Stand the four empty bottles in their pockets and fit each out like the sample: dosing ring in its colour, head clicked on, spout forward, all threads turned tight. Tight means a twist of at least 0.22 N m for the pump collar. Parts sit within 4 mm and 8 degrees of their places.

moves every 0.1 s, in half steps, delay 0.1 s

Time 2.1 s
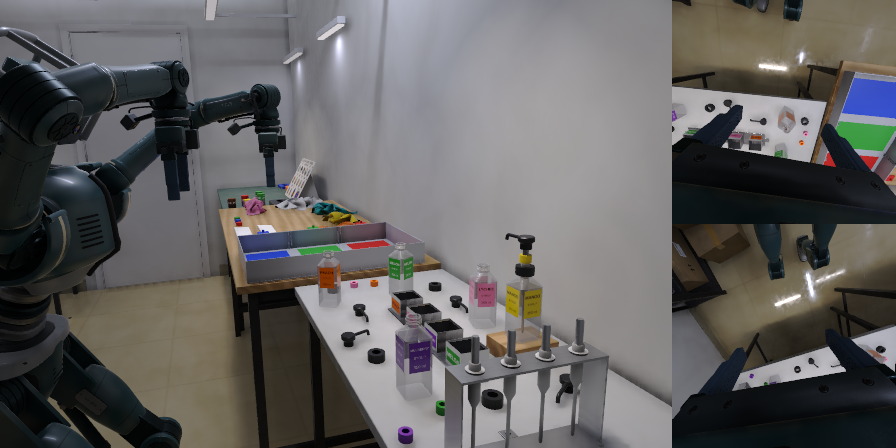C512 R426532487500600500484500599110e406489415 L458538568499600499484501599110e393495603

hold
R500494500 L500494500
R500480500e500482500 L500480500e500482500
R500464500e500464500 L500464500e500464500
R500454500e500454500 L500454500e500454500
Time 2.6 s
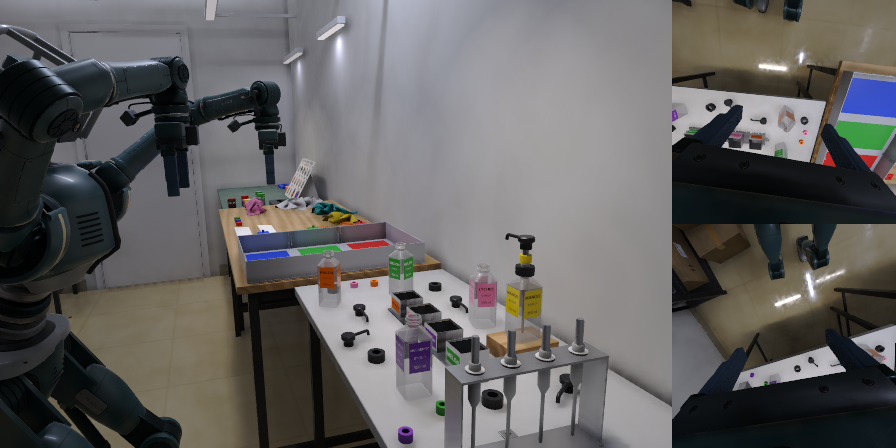C512 R426528487500600500484500599110e406488416 L458535568499600499484501599110e393494603

R500458500e500456500 L500458500e500456500
R500468500e501462498 L500468500e499462502
R500484500 L500484500
hold
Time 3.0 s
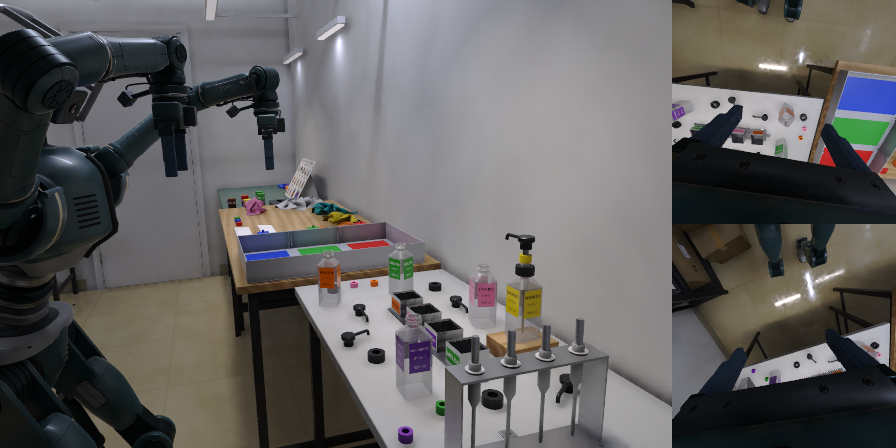C512 R426520487500600500484500599110e406479416 L458527568499600499484501599110e392484603

hold
hold
hold
hold
B504498501
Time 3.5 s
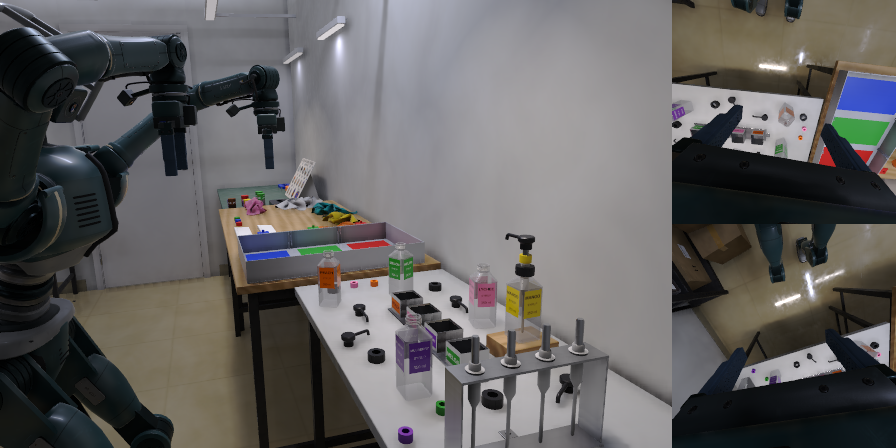C512 R426520487500600500484500599110e406478415 L458527568499600499484501599110e393484603

B512495503
B523491505
B533487506
B541483508
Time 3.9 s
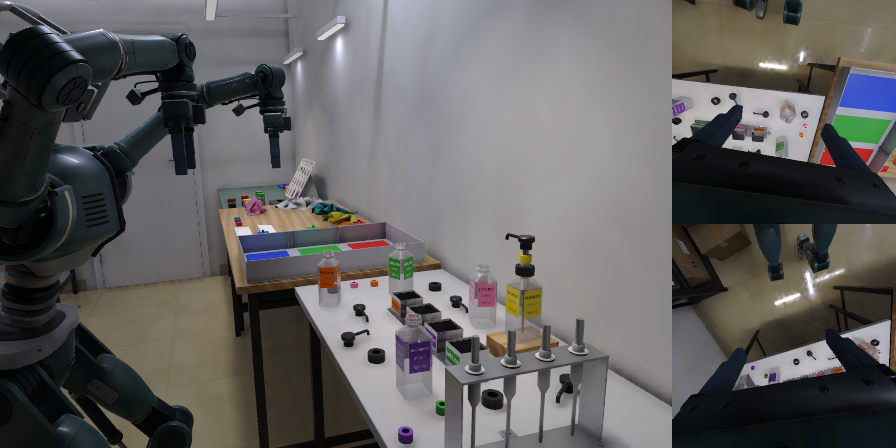C512 R432520487500600500483500599110e412478415 L464527568500600499483501599110e397484602

B548480510
B554478511
B559476512
B562475513
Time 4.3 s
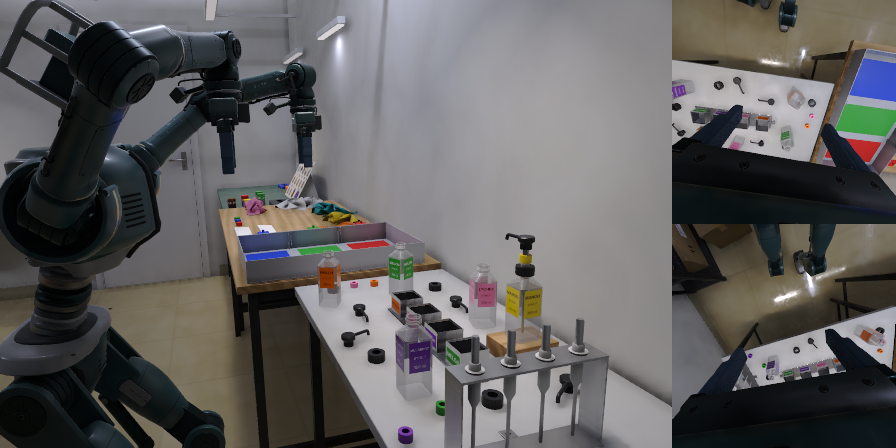C512 R455520484500600500480500598110e435478412 L484527566500600499481501598110e415484599

B564475514
B564475514
B563475513
B559476512
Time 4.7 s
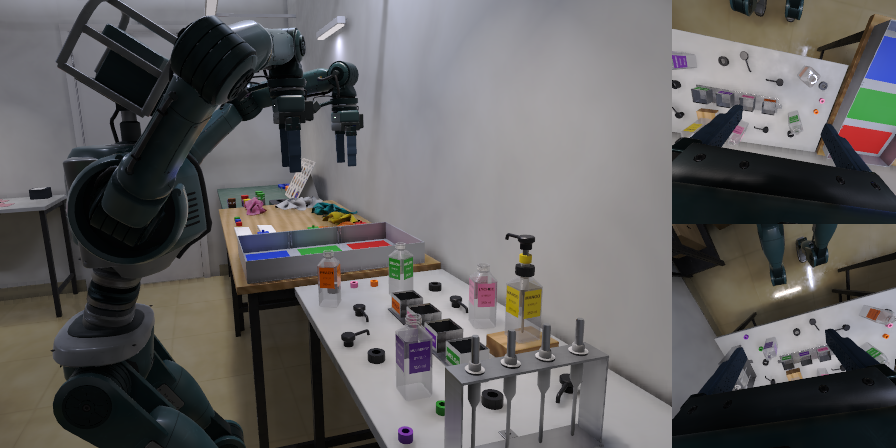C512 R485520483500600500476500597110e467478410 L510527566499600499477501597110e440484595

B555478511
B549480511
B542483509
B534486507
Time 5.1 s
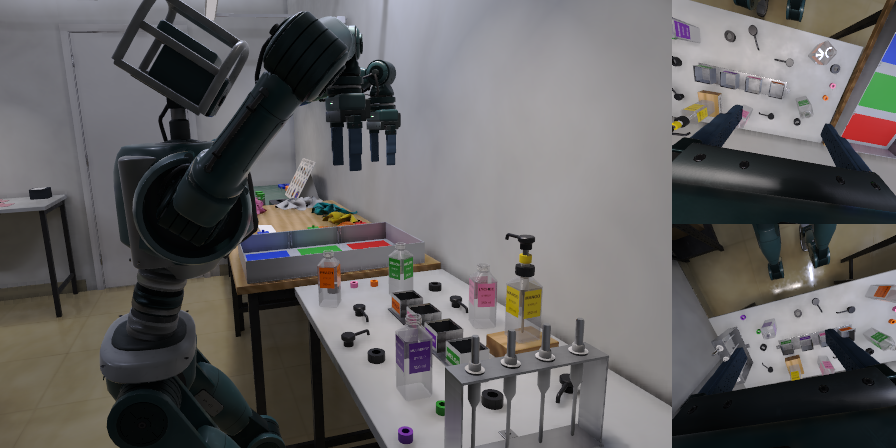C512 R510521482500600500473500596110e495478409 L532527566499600499473501596110e461484593

B525490505
B515493503
hold
hold
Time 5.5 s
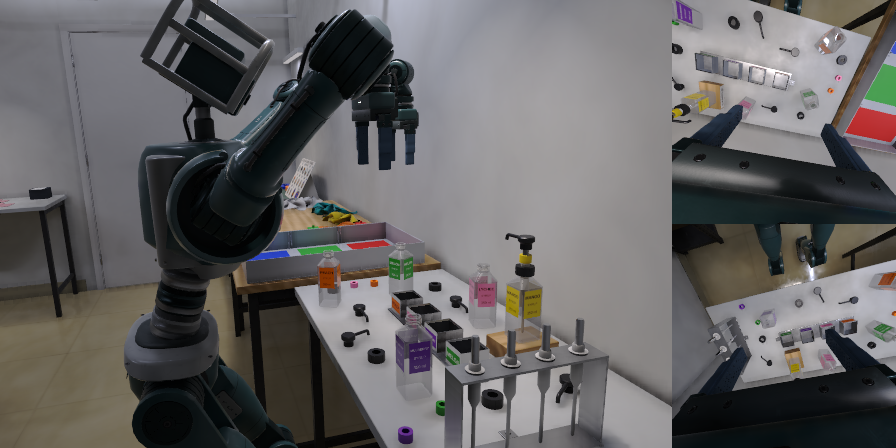C512 R520521482500600500472500596110e509478408 L542527566499600499472501596110e472484592

hold
hold
hold
hold
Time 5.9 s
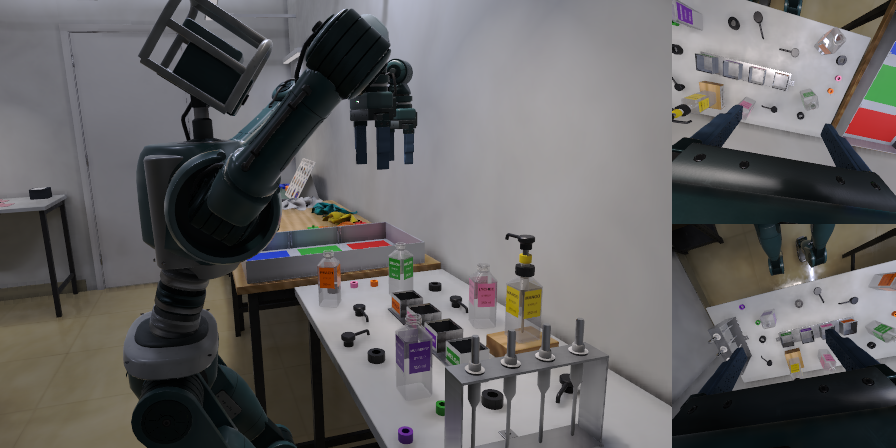C512 R519520482500600500472500596110e509478408 L541527566499600499472501596110e472484592

hold
R505512494 L483506507500494500500
R515528487 L463516515501484498500
R523556480 L441540524501470498500
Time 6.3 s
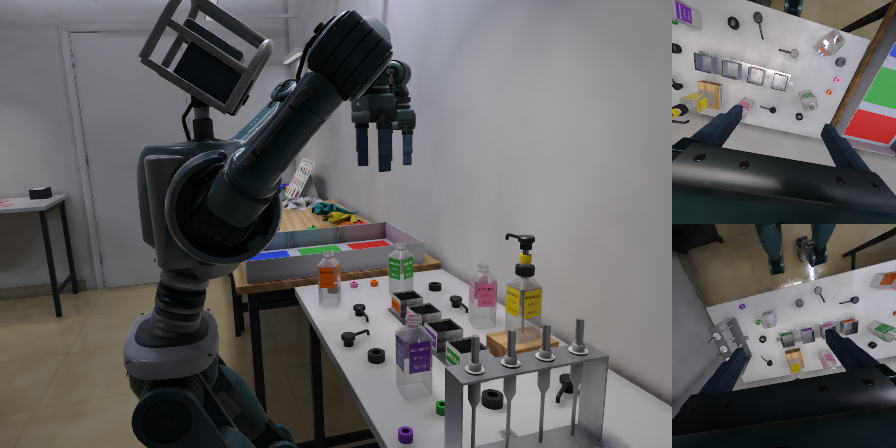C512 R520522481500600500472500596110e509479408 L539528567499600499469500595110e471484593

R526582475e514536471 L425566530501456498500
R529598474500502500500e515540470 L420584536500448500500
R529606472500502500468e517544470 L418590535500444500468
R529608472e518548473 L419594533500444500500e434550561
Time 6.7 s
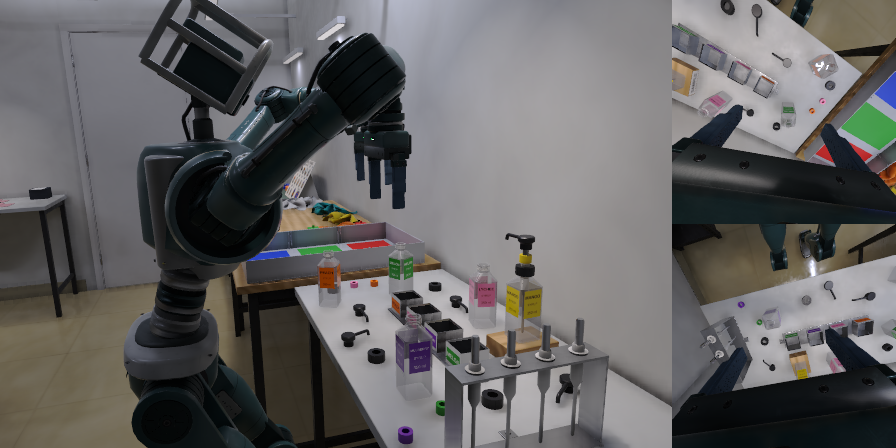C512 R526540476500600500473500596110e512486402 L523542573501600500440500580110e458486605

R527608473e518548478 L420598532497444501500e439574564
R528608476e516546481 L421600532497444501500e439582559
R528608476501502498500 L424600531500444500500e438584549
R525604477 L428598529500446500500e437588540
